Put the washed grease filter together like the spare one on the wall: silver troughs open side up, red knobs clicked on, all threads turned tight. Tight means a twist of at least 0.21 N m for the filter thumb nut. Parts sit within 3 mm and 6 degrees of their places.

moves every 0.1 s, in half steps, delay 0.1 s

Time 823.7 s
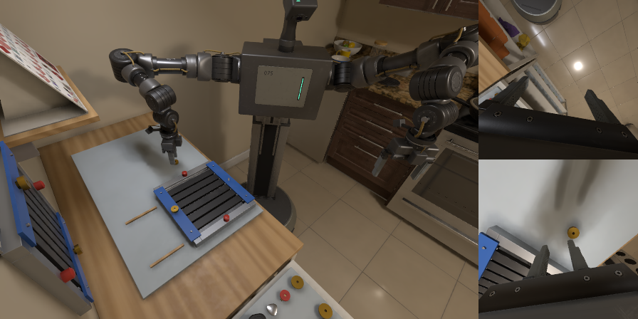C541 R436673449500600499491501600037e394585485 L628624383500600500600500492110e664542432

R492536536502466501500
R496530516502486501500
R499514502
hold
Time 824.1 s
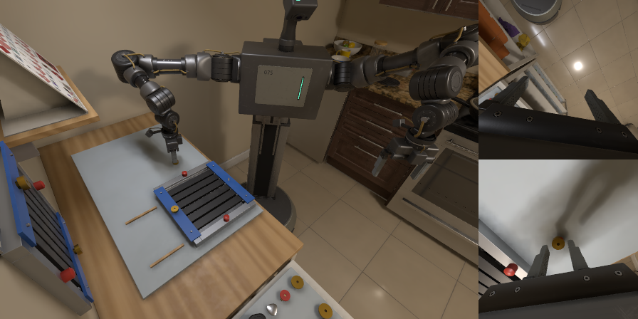C541 R434678456500600500469500595037e392589493 L628624383500600500600500492110e664541432

hold
hold
R502512501
R502522501
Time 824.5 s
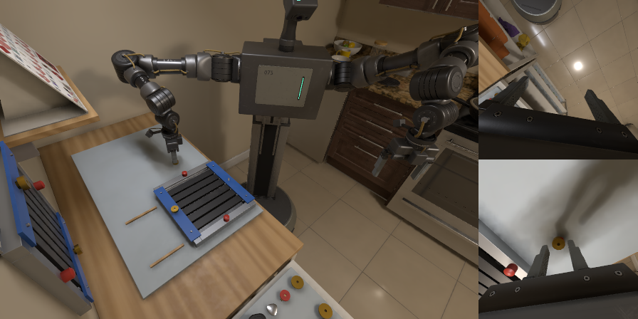C541 R434679455500600500469500595037e392589493 L628624383500600500600500492110e664541432

R502528501
R502524501
R500518500
R500512500500500500484
